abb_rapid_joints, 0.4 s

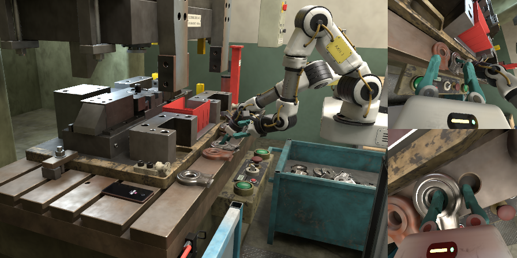R joints -66 82 -55 90 -93 -26 -11, 552 -13 23, 49 -11 -87, -21 -98 1, 35. L joints 30 35 7 143 -47 -62 -143, 439 200 159, 85 -35 -39, -7 -82 57, 44. Torso joints 772. Camera 174 1362 533, 34 -89 -30, -93 -37 2
T_ROB_R: MoveAbsJ [-66.1,82.3,-55.4,89.6,-93.2,-25.9,-11.0], vmax, fine, tool0;
T_ROB_R: g_MoveTo 34.6;
T_ROB_L: MoveAbsJ [30.1,35.2,6.8,142.7,-46.7,-62.4,-142.7], vmax, fine, tool0;
T_ROB_L: g_MoveTo 44.1;
Set_torso [771.8];

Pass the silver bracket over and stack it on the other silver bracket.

T_ROB_R: MoveAbsJ [-66.2,81.9,-55.4,90.0,-93.0,-25.8,-11.3], vmax, fine, tool0;
T_ROB_R: g_MoveTo 20.2;
T_ROB_L: MoveAbsJ [29.4,51.4,13.3,141.8,-37.7,-77.5,-142.1], vmax, fine, tool0;
